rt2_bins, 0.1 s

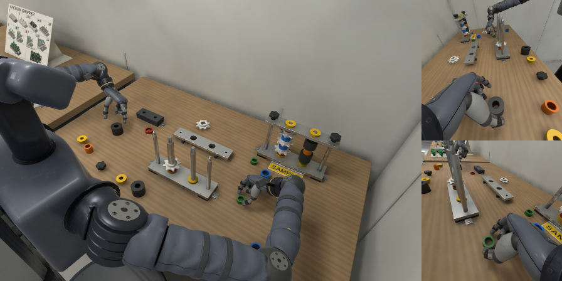R 513 -268 26, -39 28 -88, 59 81 -1, 22, tips 15 21 124, 15 72 126, 6 43 74, -10 40 66, -21 39 60. L 444 384 79, -44 -20 -87, -41 91 0, 53, tips 14 0 124, 15 -93 125, 6 -44 74, -10 -40 66, -22 -39 59. Camera -29 -520 849, 58 44 -69, 64 -77 4

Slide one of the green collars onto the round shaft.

0 128 128 126 128 128 128 224 128 130 128 128 130 128 128 128 128 128 128 128 128 128 128 128 128 128 128 128 128 115 128 128 128 128 128 128 128 128 128 128 128 128 128 128 128
